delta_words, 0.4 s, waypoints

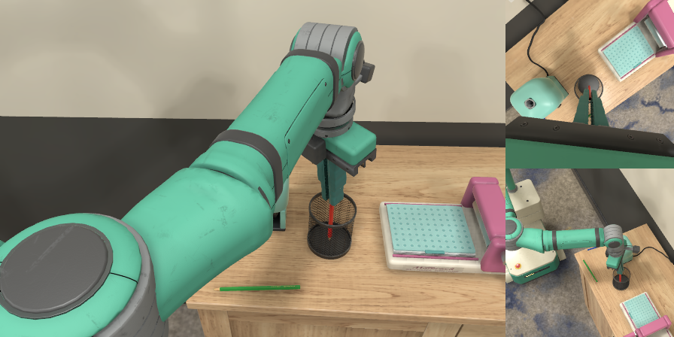R 102 554 502, 11 99 9, 64 0 -77, 6. Camera 1495, -4 70 72, 100 5 0

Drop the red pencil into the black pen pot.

R left 1 away 1 tipaway 0 open 32
